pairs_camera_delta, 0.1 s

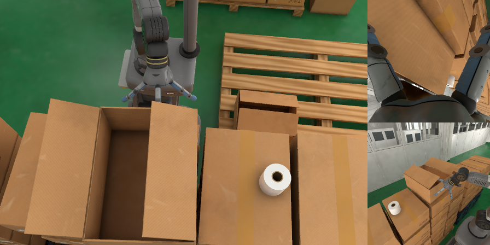R -72 -53 1099, 2 86 51, 100 -3 1, 126, tips 0 -105 99, 103 0 102, 0 103 102, -104 0 100. Camera 2361, 0 -41 -91

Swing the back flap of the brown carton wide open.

position x=+27 y=-14 z=-34 rotation rx=-0.1 ry=-0.6 rz=-1.1 thumb thumb_x=+0 thumb_y=+0 thumb_z=+0 index index_x=+2 index_y=+0 index_z=-3 middle middle_x=+0 middle_y=+2 middle_z=-3 ring ring_x=-2 ring_y=+0 ring_z=-2
